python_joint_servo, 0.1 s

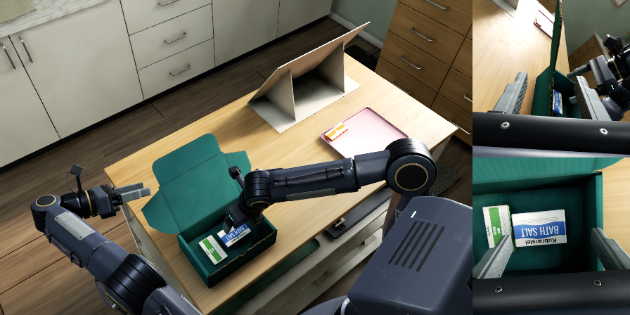R joints -25 28 19 100 -39 59 55, 436 5 959, 28 3 -96, 10 -100 0, 94. L joints 11 50 -17 44 67 111 -68, 591 212 1064, -6 -98 -21, -80 -8 59, 56. Torso joints 427. Base. Camera -51 311 1928, 54 -32 -77, -52 -86 0
right.servo_j([-0.431, 0.484, 0.332, 1.748, -0.684, 1.037, 0.969])
right.gripper.move(0.094)
left.servo_j([0.186, 0.874, -0.301, 0.762, 1.174, 1.936, -1.195])
left.gripper.move(0.056)
torso.move(0.427)
base.move(0.000, 0.000, 0.000)

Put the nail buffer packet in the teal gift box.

right.servo_j([-0.337, 0.374, 0.330, 1.816, -0.643, 1.022, 0.846])
right.gripper.move(0.098)
base.move(0.000, 0.000, 0.001)
